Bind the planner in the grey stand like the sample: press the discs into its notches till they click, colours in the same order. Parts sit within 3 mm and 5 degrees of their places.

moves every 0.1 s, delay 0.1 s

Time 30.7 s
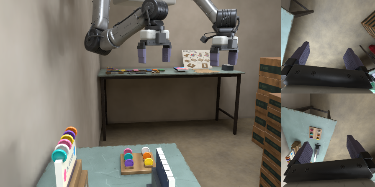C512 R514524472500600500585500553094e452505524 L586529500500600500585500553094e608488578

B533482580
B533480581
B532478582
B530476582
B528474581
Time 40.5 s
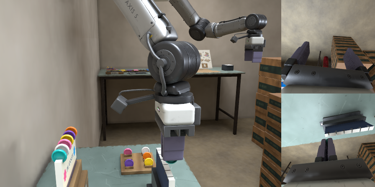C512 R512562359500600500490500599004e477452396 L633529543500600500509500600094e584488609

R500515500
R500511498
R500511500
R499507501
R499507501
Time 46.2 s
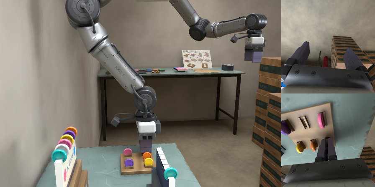C512 R502596440501600500490500599004e454483445 L633529544500600500509500600094e584488609

R500481498
R501472489e487483491
R503466479
R504467468
R505471460
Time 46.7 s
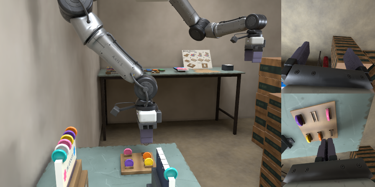C512 R502586437501600500490500599004e449475440 L633529544500600500509500600094e584488609

R506475456
R506478454
R506481453
R507484452
R507486452e514483472
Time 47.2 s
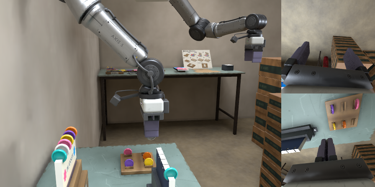C512 R505570412500600500490500599004e452462421 L633529544500600500509500600094e584488609

R506487451e516485474
R505489451e518486475
R506491450e519489478
R507493451
R507494452
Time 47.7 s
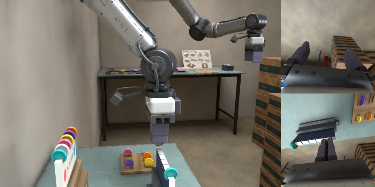C512 R509564387501600500490500599004e462454406 L633529544500600500509500600094e584488609

R506496459
R503498469
R501500484
hold
hold
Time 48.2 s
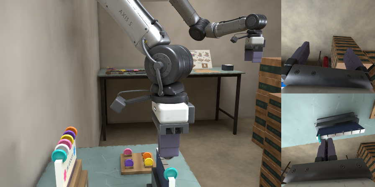C512 R512562366501600500490500599004e470454401 L633529544500600500509500600094e584488609

hold
R500509500
R501517500
R501517501
R500513501
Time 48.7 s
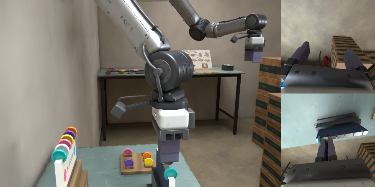C512 R512564365501600500490500599004e472458402 L633529544500600500509500600094e584488609

R500511500
R500511500
hold
hold
R500502501
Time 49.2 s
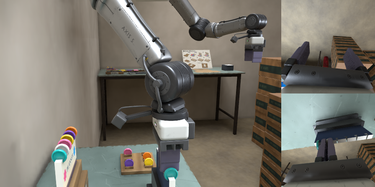C512 R512570365500600500490500599004e473462403 L633529543500600500509500600094e584488609

R500497501
R500496501500501500500
hold
hold
hold
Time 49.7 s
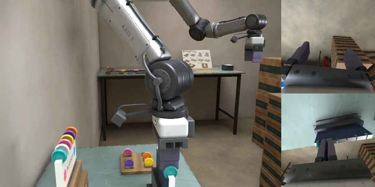C512 R512569366500600500490500600004e473461403 L633529544500600500509500600094e584488609

R500501500
R500503500500500500510
R500503500
hold
hold
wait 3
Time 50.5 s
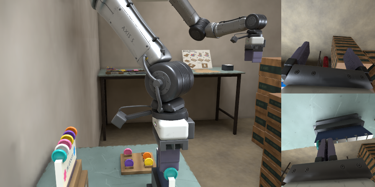C512 R512570366500600500490500600004e473462403 L633529544500600500509500600094e584488609

hold
hold
hold
R500499500
R500493500
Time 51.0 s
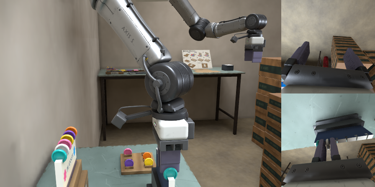C512 R512570366500600500490500600014e473462403 L633529544500600500509500600094e584488609

R500486500
R499480501
R498478506500500500505
R493479521
R488483536e468488516
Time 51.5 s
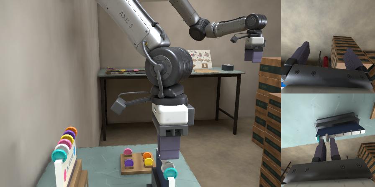C512 R511562367500600500490500600014e469454401 L633529544500600500509500600094e584488609

R485492544e459509536
R484502547e460523548
R484510547e466531555
R485515546e473532558
R485518546e481524549
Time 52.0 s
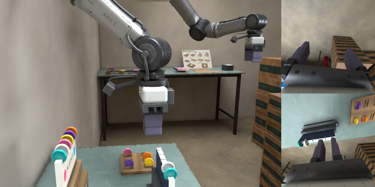C512 R503559389500600500490500600019e450458420 L633529544500600500509500600094e584488609

R486520545e487514537
R485521543e490511532
R485522543e491511532
R486523543e493511532
R486524542e496511532
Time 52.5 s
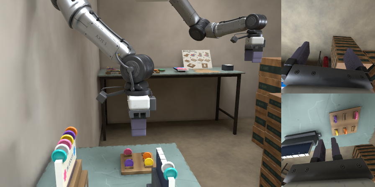C512 R496568412500600500490500600019e442468442 L633529544500600500509500600094e584488609

R486525541e498511532
R487525540e500512531
R489521533e501510526
R491516524
R496509513
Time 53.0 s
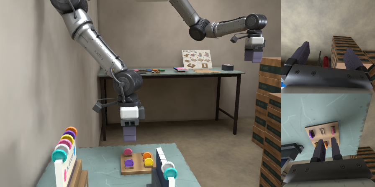C512 R488583436500600500490500600019e441473459 L633529544500600500509500600094e584488609

hold
hold
hold
R499517500
R499533499
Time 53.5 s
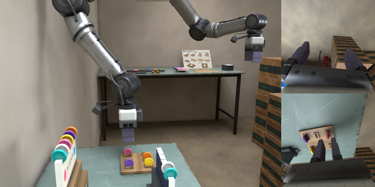C512 R487585439500600500490500600019e442475461 L633529544500600500509500600094e584488609

R501526500
R500512499
R499504499
hold
hold
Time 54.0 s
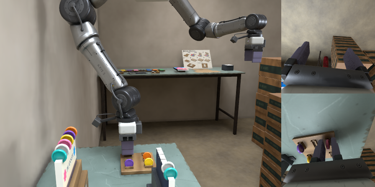C512 R486596439500600500490500600019e447481460 L633529544500600500509500600094e584488609

R500500500500500500481
hold
hold
hold
hold
hold
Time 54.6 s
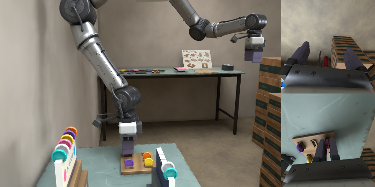C512 R487596439500600500490500600008e447481460 L633529544500600500509500600094e584488609

hold
hold
R500494500
R500484499
R502474493
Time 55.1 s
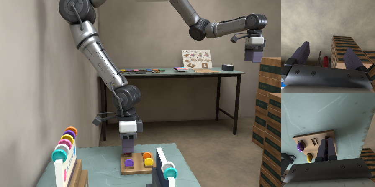C512 R487595439500600500490500600004e447480460 L633529544500600500509500600094e584488609

R506467481
R511466469e492483478
R514469460e498487471
R516474456e503490466
R517477453e507491463
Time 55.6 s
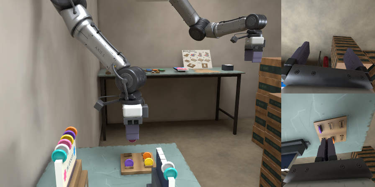C512 R491578426500600500490500600004e442472451 L633529544500600500509500600094e584488609

R518480452e510492463
R518482451e513493464
R518484450e516494465
R518486450e518495466
R518487450e521497468
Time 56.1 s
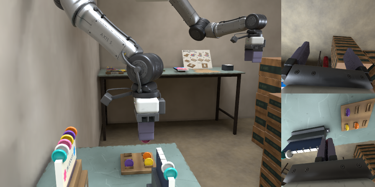C512 R501567400500600500490500600004e448467431 L633529544500600500509500600094e584488609

R518489449e523498469
R516492454e524500473
R514495463e521502480
R509498476
R503499490
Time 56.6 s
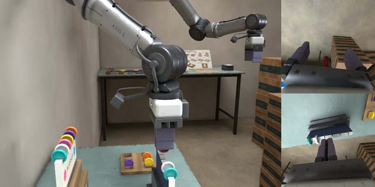C512 R511562373500600500490500600004e460466416 L633529544500600500509500600094e584488609

R500500498
hold
hold
R499509501
R499517501
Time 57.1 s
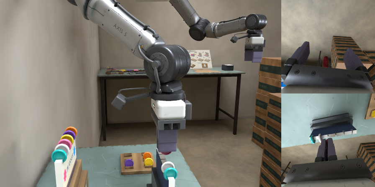C512 R511562372500600500490500600004e462467415 L633529544500600500509500600094e584488609

R500517501
R501513500
R500511499
R500511500
R499508500
